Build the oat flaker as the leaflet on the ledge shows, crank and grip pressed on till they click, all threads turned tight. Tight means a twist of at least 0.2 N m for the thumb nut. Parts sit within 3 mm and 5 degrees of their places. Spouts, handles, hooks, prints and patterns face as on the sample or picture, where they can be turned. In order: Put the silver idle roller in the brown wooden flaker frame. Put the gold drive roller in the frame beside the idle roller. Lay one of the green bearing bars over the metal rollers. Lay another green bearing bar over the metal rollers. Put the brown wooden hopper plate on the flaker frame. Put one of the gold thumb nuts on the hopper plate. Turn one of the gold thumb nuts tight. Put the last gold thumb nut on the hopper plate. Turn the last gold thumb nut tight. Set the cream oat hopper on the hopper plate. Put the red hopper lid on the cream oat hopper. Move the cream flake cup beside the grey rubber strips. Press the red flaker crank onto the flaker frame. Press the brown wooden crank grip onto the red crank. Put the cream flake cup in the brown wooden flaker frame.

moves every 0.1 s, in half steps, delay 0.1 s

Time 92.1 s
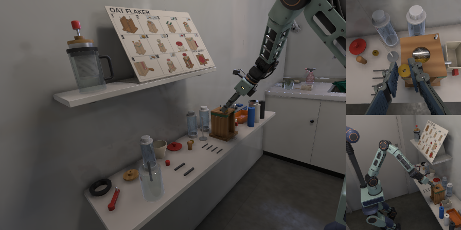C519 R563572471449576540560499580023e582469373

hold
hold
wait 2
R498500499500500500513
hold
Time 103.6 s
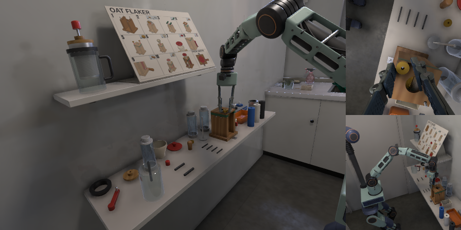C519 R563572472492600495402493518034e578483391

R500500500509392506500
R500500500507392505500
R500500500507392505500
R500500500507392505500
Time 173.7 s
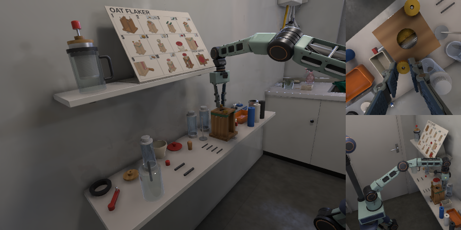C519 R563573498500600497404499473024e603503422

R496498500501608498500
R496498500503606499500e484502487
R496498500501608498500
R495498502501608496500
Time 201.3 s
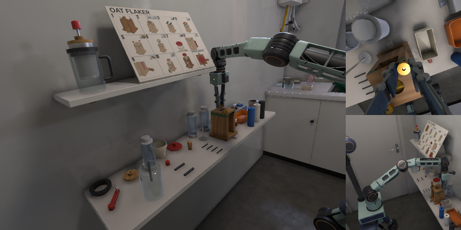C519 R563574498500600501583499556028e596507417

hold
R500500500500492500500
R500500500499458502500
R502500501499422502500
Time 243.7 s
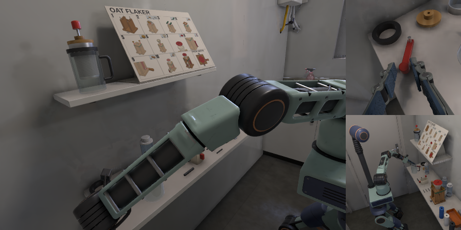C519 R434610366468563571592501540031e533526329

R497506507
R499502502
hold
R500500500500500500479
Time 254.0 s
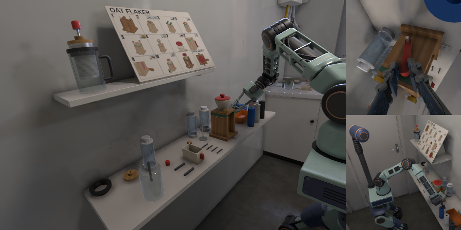C519 R582585495423562489556560444020e604494436

hold
hold
hold
hold
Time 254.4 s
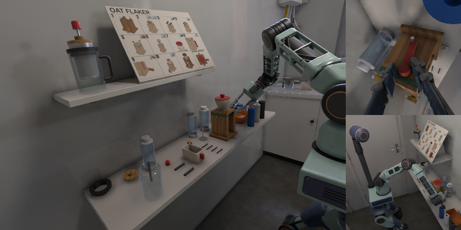C519 R582585495423562489556560444032e604494437

hold
hold
hold
R514490503
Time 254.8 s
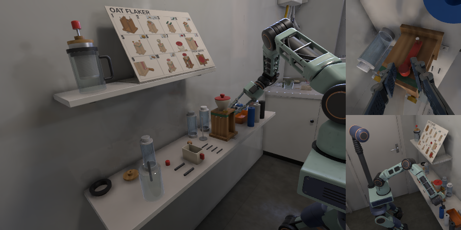C519 R582585495423562489556560444032e604494436

R530478505
R539470505
R540470503
R536470484507496503500
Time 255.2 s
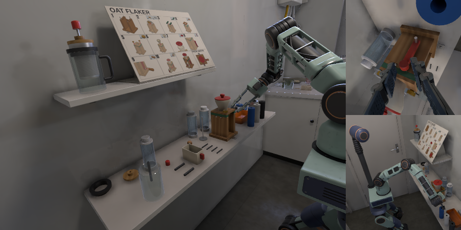C519 R588580496423563489556560444032e607493436

R529472460519492507500
R510484431540482514500
R489498414560474517503
R469512410564472517500
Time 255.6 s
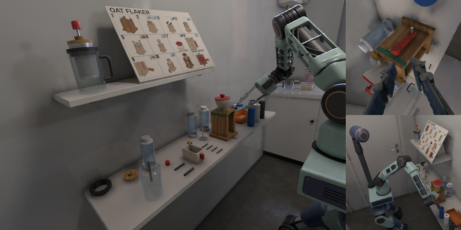C519 R593576485419558495556575464032e610485431

R455522413563474514500
R445530422558476510500e492478477
R438536428557478508500
R429540435557480508500
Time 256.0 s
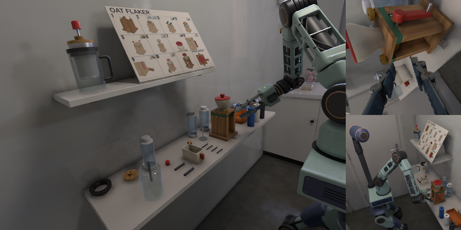C519 R582581467414550506550585513035e611476423

R427542445556482505500
R424542453555482502503
R419542460555484502500
R414544466555484502500
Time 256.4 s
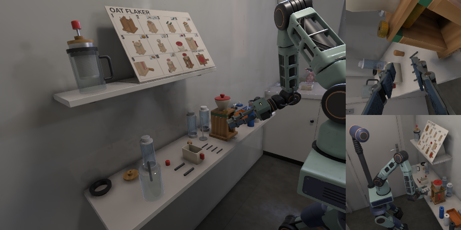C519 R565591455410542514543573554038e608478424

R413544470556486500500e453548533
R410542477558488499500e443554531
R410540484561488498500e437558529
R413536492561488498500
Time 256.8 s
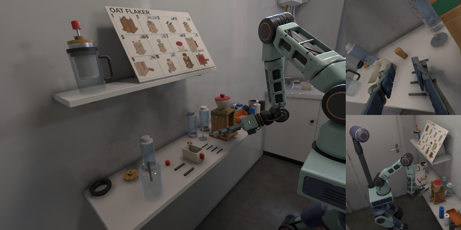C519 R545600450409534521535543583038e598488431

R417532497559490497500
R435524502551494496500
R457514505538496496500
R481504505522498498500
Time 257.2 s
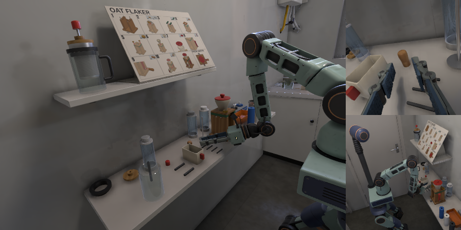C519 R529606449408527528530505595038e585500435

R495500502
hold
hold
R483504504
R468508509
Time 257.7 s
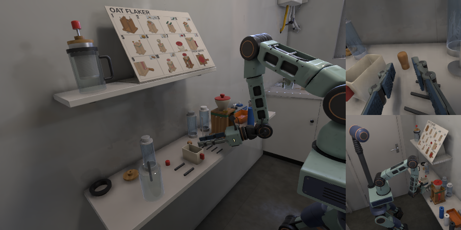C519 R528607450408525529530499595038e583502435

R461510511
R463510511
R464508509
R470508510500500500500
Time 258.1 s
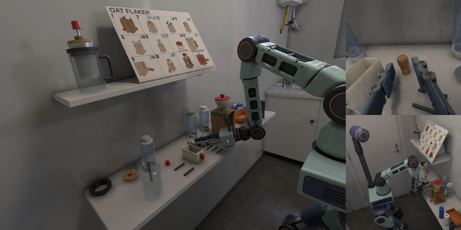C519 R520609452408525529529499596038e579504434

R477506508
R483506504
R490502503
hold
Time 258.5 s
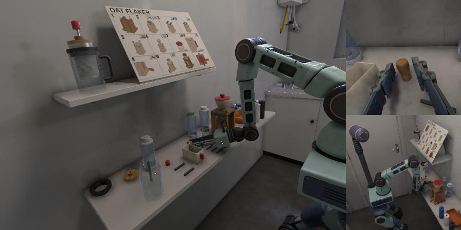C519 R514610454408525529529499596038e577505434

hold
R501500498500500500462
hold
hold
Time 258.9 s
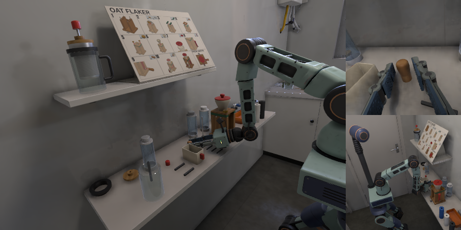C519 R514610454408525529529499596035e577505434

hold
hold
hold
hold
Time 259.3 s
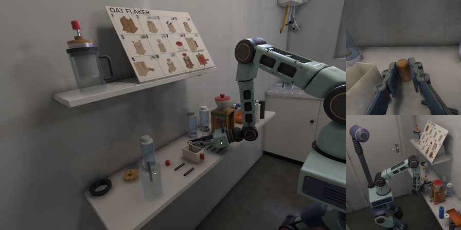C519 R514610454408525529529499596024e577505434

hold
R504486500
R514472497
R540470490
R567476483e525480501
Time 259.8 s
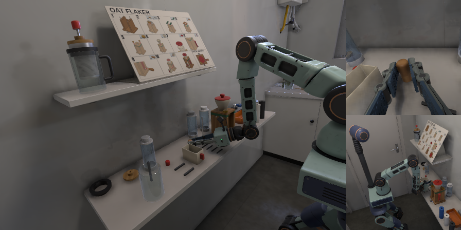C519 R515607453408525529530499596023e578502433

R585476486
R594476492497500503500
R599472500483506506500
R601470505466512510500
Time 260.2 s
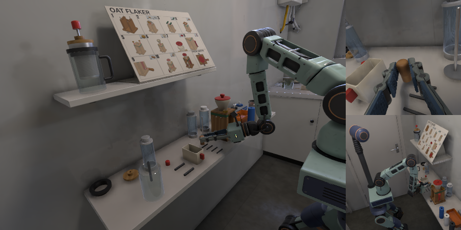C519 R533602450408525529530500595023e586497434

R599470511453518511500
R597468515444524512500
R597466521441526513500e562452475
R597466525443526514500
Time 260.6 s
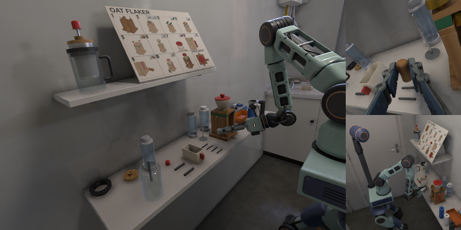C519 R555595452410528533541533585023e602489433

R593470532444526512500
R592470540443526514500
R589474548443528514500
R588480556442532516500
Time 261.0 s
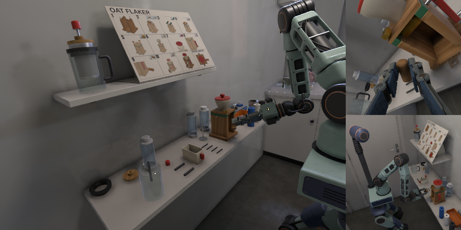C519 R576588459413534536550569553023e614480426

R578488565440536515500
R569498577438538516500
R555510584437542518500e499510513
R542524590439544519500
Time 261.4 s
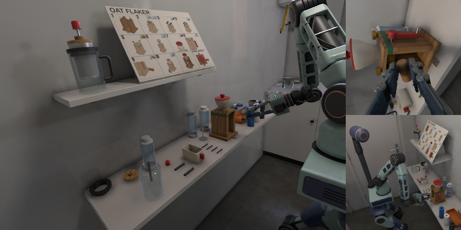C519 R594585472419542540547588503023e619477423

R520538592458532514500
R503548589479518505500
R486554578
R471554564
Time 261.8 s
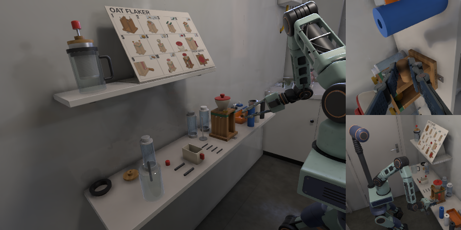C519 R600592492424548544535587465023e619485431

R467544541
R469530520
R481516505
hold
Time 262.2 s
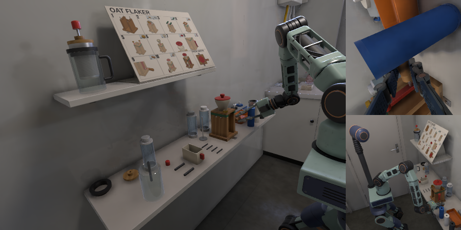C519 R594602502424548544535587464023e617493437

hold
hold
R514490491501502498500
R533476481501506496500
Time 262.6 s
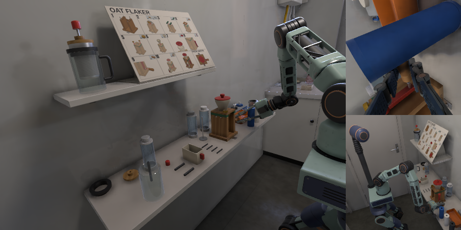C519 R593602502425548545535587465023e616494437

R553460465504510495500e506456468
R560452453505512493500
R557446447506512491500
R551448451506512491500
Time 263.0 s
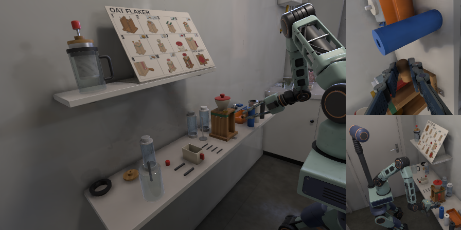C519 R605593494431550553536586464023e618484430

R530464473
R507484498500498500500
R481510527495488507500
R465526544491482512500
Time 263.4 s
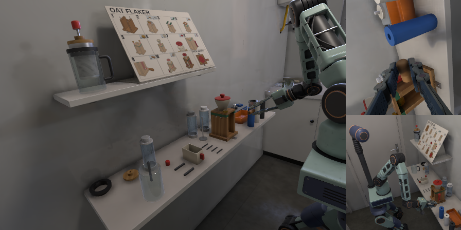C519 R609587490434551555537586465023e619476423

R467530545494484510500
R479522532497490507500
R490510515499496504500
hold
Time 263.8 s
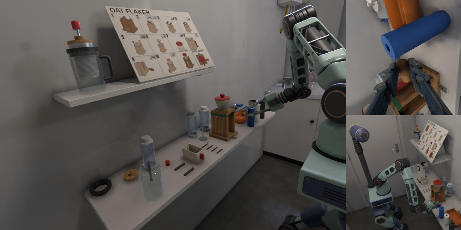C519 R603592498425548545535587465023e620486432

hold
hold
R507494481
R516488459501502498500
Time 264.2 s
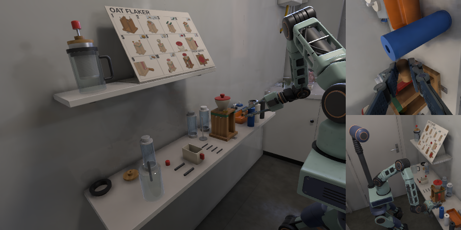C519 R603592498425548545535587464023e620487432

R524482434500504494500
R528482419499504491500e498458461
R530484417498502493500
R530490428500500494500
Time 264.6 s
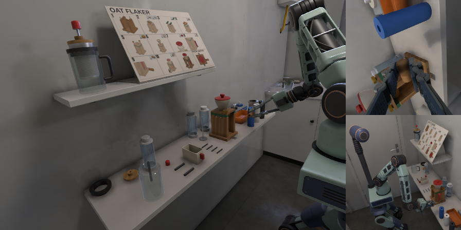C519 R609589483429552548538585464023e621479425

R524500466499498497500
R509512506497496501500
R487524544497494503500
R465530566498494506500
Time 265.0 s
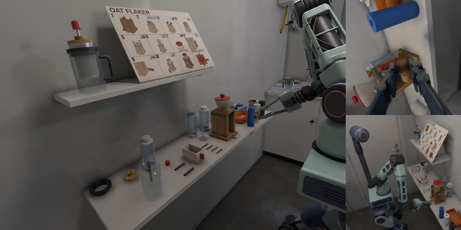C519 R612590478429553546539584463023e622477423

R450536577500494506500
R444538577502496507500
R440536571500498506500
R438532564500498504500
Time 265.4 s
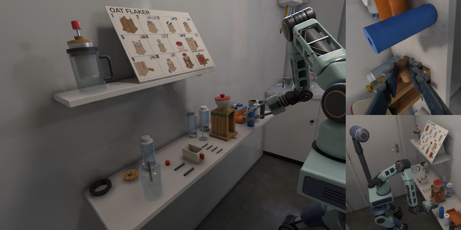C519 R601597494424549542537586465023e621488433

R449526547501500503500e476534523
R464518525
R479508509
R492502503500500500500
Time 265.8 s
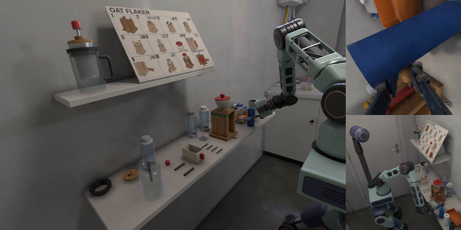C519 R591602503422548541535587465023e616495438

hold
hold
R512486498
R522468494503502499500
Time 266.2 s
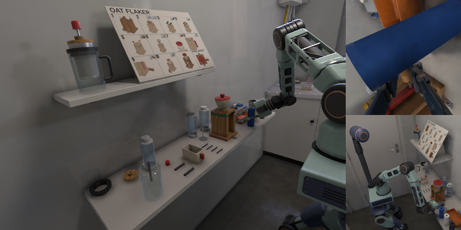C519 R591602503422548541535587465023e616495438

R529446486503506497500
R533432476503508497500
R538426468504508495500
R540428464506508496500
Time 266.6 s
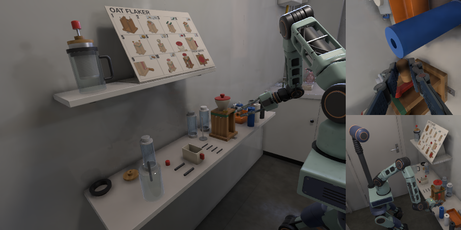C519 R598590499426549546535587465023e617486431

R537444465506506496500
R531466469503504497500
R521500485499500502500
R505532504496494505500e504532534
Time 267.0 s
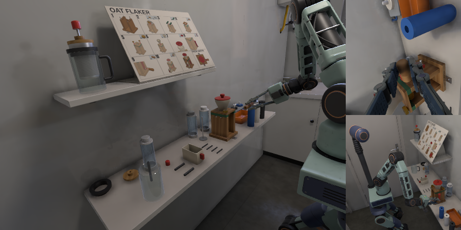C519 R606579492430549551536587467023e619474420

R489552522493490506500
R479556531493488506500
R479544531494490504500
R483528526497494503500
